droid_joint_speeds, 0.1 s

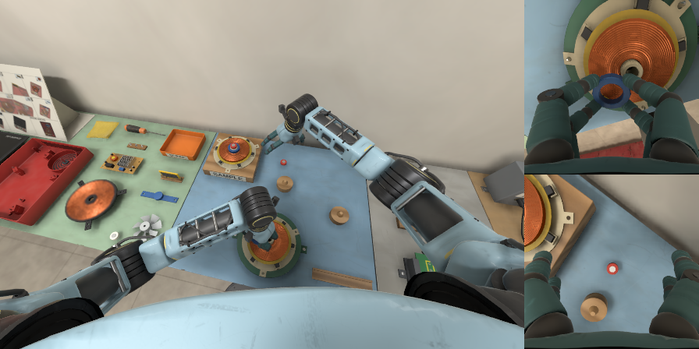R joints 54 19 -56 67 45 -73 107, 626 -118 116, 32 12 -94, 34 -94 0, 112, tips 19 -77 125, 19 77 125, -19 76 125, -19 -76 125. L joints 24 14 -68 113 29 -108 125, 284 -4 76, -1 1 -100, -63 -77 0, 25, tips 20 19 129, 19 -21 130, -19 -21 130, -19 21 130. Torso joints 785. Base. Head -4 57. Camera 124 -5 672, 54 -3 -84, -6 -100 0

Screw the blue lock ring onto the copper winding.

[0.00, 0.00, 0.00, 0.00, 0.00, 0.00, 0.00, 0.00, 0.000, 0.000, 0.000, 0.000, 0.000, 0.000, 0.000, 0.000, 0.000, 0.000, 0.000, 0.000, 0.01, -0.18, -0.05, -0.24, -0.06, 0.07, 0.00, 0.91, 0.000, 0.000, 0.000, 0.010, -0.003, 0.002, 0.010, -0.008, 0.003, 0.010, 0.002, 0.000, 0.000, 0.000, 0.000, 0.00, 0.00, 0.00]
